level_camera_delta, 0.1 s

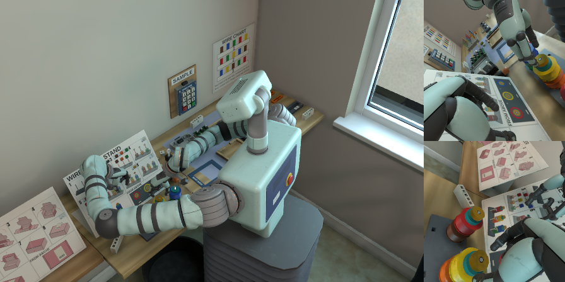R -203 1307 1136, 0 100 0, -99 0 -16, 25, tips 13 14 105, 13 65 106, 6 37 62. L -345 1266 1139, 0 100 0, -60 0 -80, 22, tips 13 -15 105, 13 -63 105, 5 -37 62. Base. Camera 1441, 0 67 74, 100 0 0

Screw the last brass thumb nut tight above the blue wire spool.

R515487527500499500501t500500500i500500500m500500500 L500500500t500500500i500500500m500500500 B500500500
